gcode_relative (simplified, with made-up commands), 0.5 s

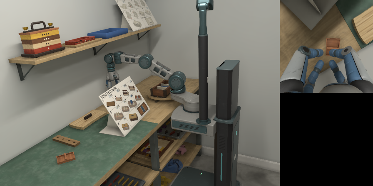R 703 49 141, -1 0 -100, 99 14 -1, 30, tips 0 -25 157, 24 0 158, 0 24 157, -24 0 157. Base. Camera -527 1540 817, 52 -78 -35, -85 -52 -9

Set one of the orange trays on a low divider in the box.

G91 G1 X23.7 Y16.9 Z-42.4 A-0.4 B0.1 C-1.8 S31.1
